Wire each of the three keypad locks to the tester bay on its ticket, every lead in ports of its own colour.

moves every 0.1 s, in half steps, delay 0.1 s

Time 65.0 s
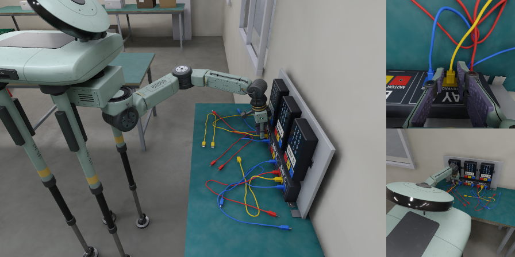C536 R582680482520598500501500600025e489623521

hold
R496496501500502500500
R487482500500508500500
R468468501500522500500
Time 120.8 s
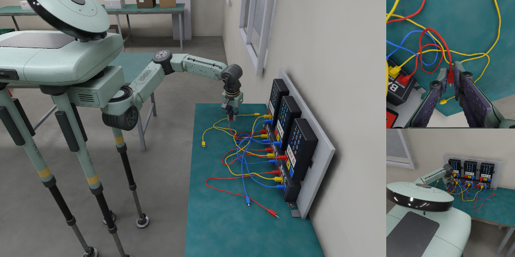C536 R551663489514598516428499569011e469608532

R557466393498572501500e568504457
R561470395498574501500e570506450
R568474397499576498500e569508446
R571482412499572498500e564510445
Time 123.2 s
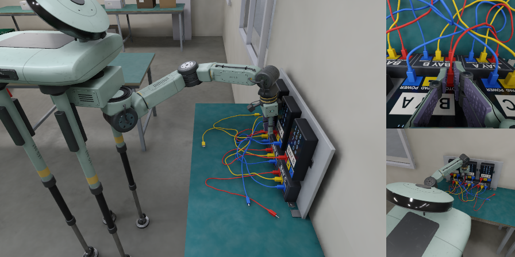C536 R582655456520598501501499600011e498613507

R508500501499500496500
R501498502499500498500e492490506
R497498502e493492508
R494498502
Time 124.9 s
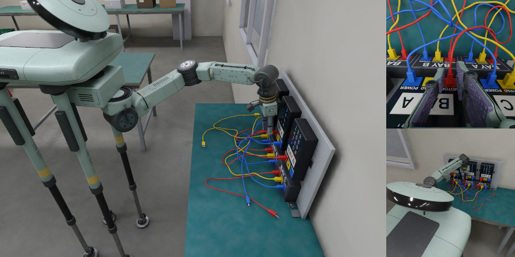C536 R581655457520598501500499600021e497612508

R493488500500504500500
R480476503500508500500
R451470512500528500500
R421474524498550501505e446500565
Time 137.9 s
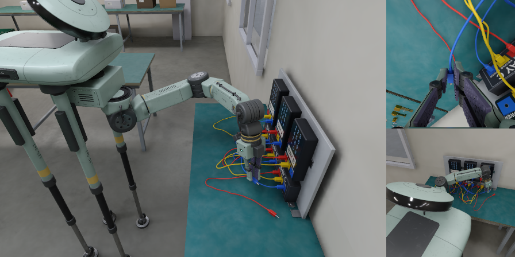C536 R554657398514598484575500566011e508612487

R558464504500400497500e501454452
R566496501500408497500e506474448
R564520499500426497500e512494449
R550528497499456498500e512508463
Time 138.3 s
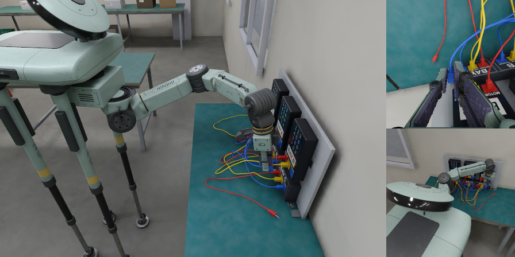C536 R566651398522598496519500598011e509606477

R536524498499480498500
R517514500
hold
hold
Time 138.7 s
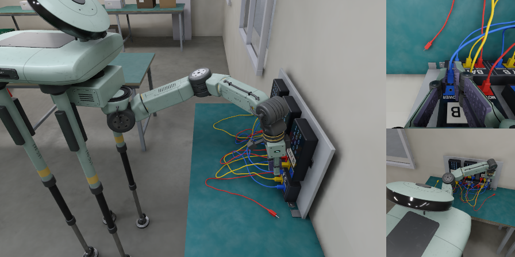C536 R573655398523597499505500600011e510608474

hold
R512498499500498503500
R522498499501496504500
R523500498501496504500
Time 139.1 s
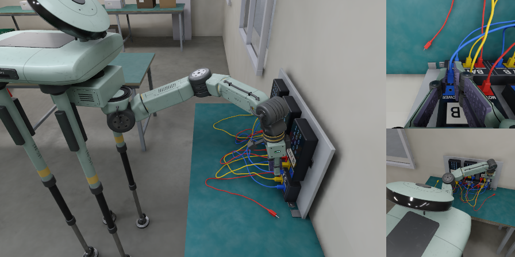C536 R574655398522598499504500600011e511608472

R516500498
R517500500
R520500500
R523502498500500497500
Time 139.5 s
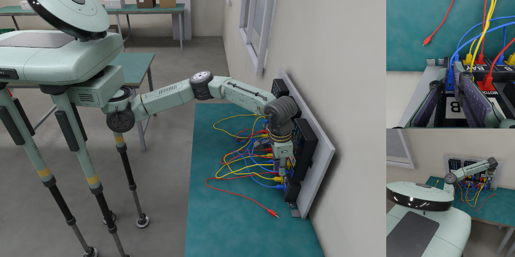C536 R577655398520598500503500600011e511609469

R524502499500500493500
R520502500500500493500
hold
R508502501
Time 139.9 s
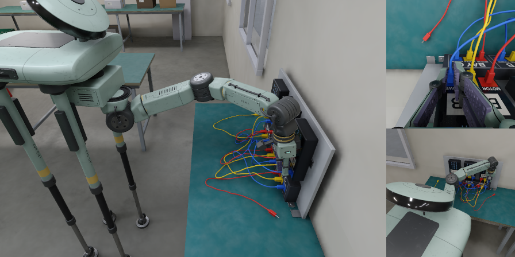C536 R580655397521598500503499600011e512610467

R501500502499498498500
R498500501
R496500501500500503500
hold
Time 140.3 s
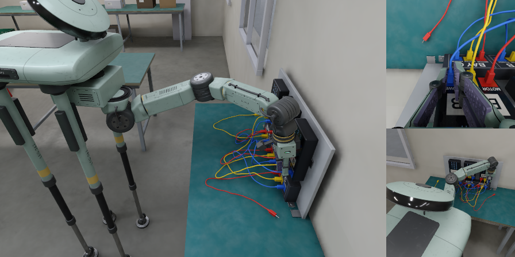C536 R580655397521598500503500600011e512610468

hold
R500500500500500500500
hold
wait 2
R498500501500500500510
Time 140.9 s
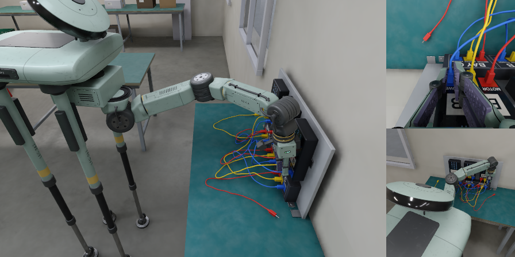C536 R580655398521598499503500600011e512610468

hold
R496498501
hold
hold
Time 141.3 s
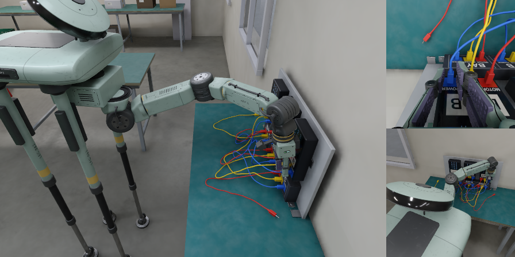C536 R579655398521598499503500600021e512610468

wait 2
R493488500501502502500
R482472499501506502500
R468452487504524499500
R454446472506544498500
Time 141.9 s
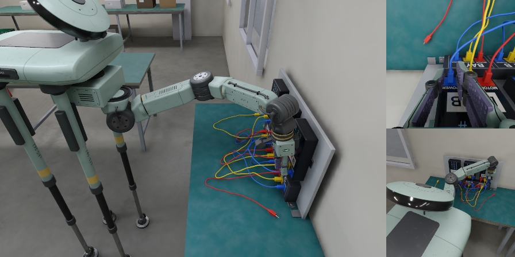C536 R577651397520598499506499600021e511607469

R452474453509560498500e496484491
R461522442510568497500e504506485
R474578442508564497500e513536488
R486618451506554498500e516558495
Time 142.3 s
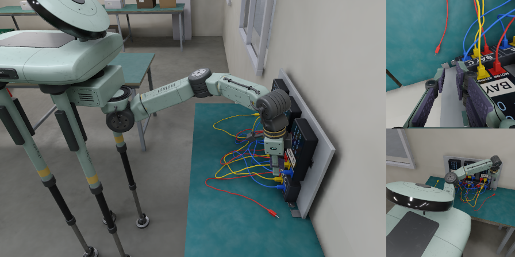C536 R569648389522598497542494591021e510606467

R496628468503536498500e518564497
R500622480503522498500e514562499
R503596490e508548501
R503566498e504532505
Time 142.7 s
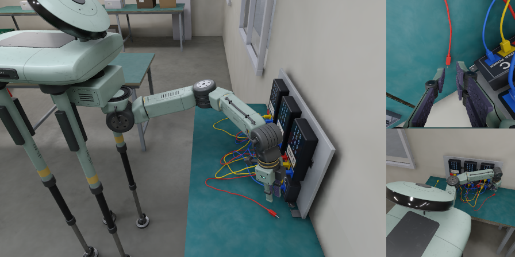C536 R567675381522597495567489574021e514620466

R503530500
R500510500
hold
hold
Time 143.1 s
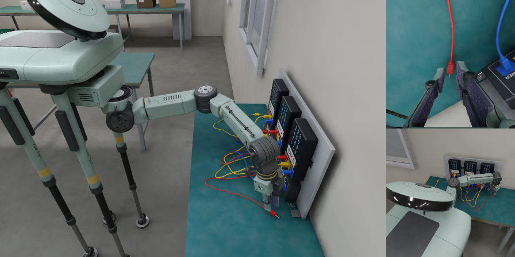C536 R567681381522597494566489574021e515623466

R501512502
R502524503500502500500
R502532503
R504532502
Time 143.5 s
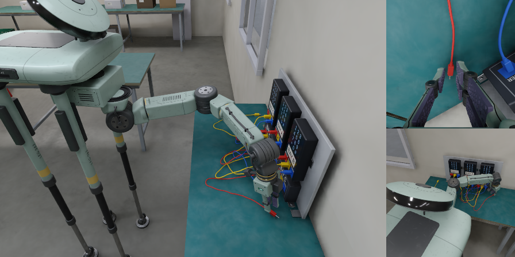C536 R567684381522597494567489573021e515625466

R504524502
R501516502500500500479
hold
hold
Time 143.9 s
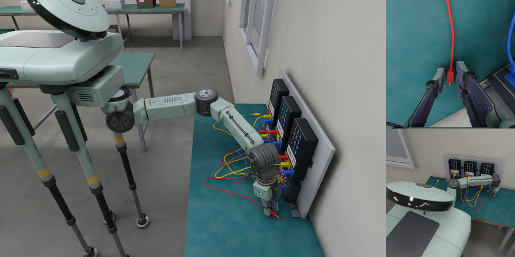C536 R568689382522597494567489573017e515627467

hold
hold
R500500500
hold
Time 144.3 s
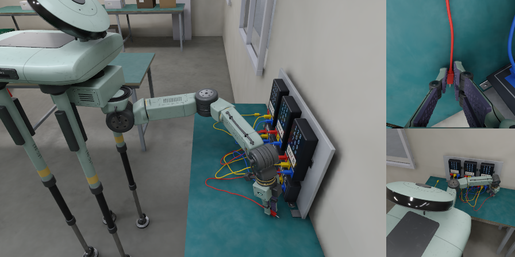C536 R568689382522597494567489573011e515627467

hold
R500498500
R499484498
R499462498e497476500
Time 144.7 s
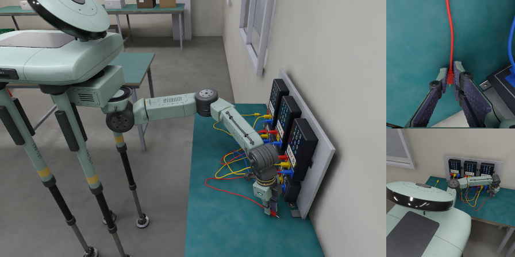C536 R568689382522597494567489573011e515627467

R494426499e496458501
R492396503e491446502
R492374516498498501500e487438510
R496370531498496501500e483434518
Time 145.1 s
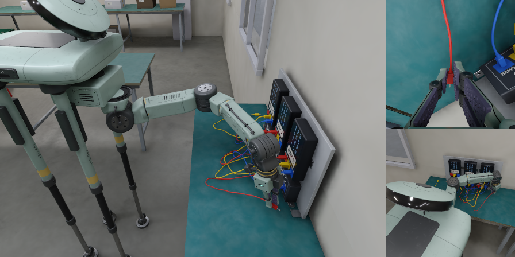C536 R567672382522597494567489573011e513616467

R497374552498490501500
R498384571500486503500
R500402590500482503500
R505418606500480503500e471460564
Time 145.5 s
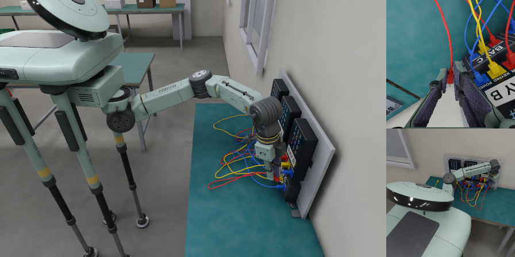C536 R566647394522597494562491578011e509605476

R507434622498476504500e465466576
R507450630497476502500e463476580
R509468633498478501500e461490582
R512478636498478501500e461496579
